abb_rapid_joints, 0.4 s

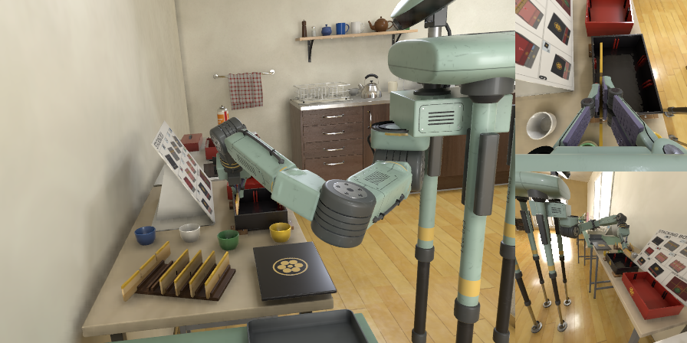R joints -65 91 73 120 -121 -69 -149, 640 -120 920, 4 -65 -75, -100 -7 0, 3. Torso joints 574. Base. Camera 506 981 1290, 6 -96 -28, -100 -5 -7
MoveAbsJ [-64.9,91.3,72.7,120.0,-120.5,-68.6,-148.8], vmax, fine, tool0;
g_MoveTo 3.1;
Set_torso [574.2];
Set_base [0.0,0.0,0.0];

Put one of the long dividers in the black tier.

MoveAbsJ [-60.4,97.0,74.9,129.8,-114.3,-56.9,-166.7], vmax, fine, tool0;
g_MoveTo 0.0;
Set_base [-0.1,-0.1,0.0];
